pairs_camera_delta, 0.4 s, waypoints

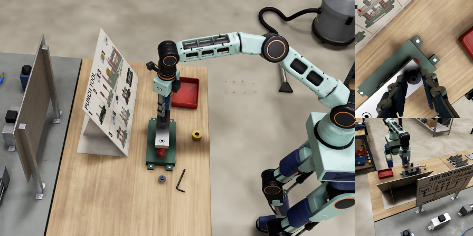R -50 -36 1790, -7 63 77, 48 -66 58, 28. Base. Camera 2410, 8 -63 -77

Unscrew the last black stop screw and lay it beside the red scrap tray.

position x=+0 y=-1 z=-2 rotation rx=-3.4 ry=+29.9 rz=+36.5 grip=+5
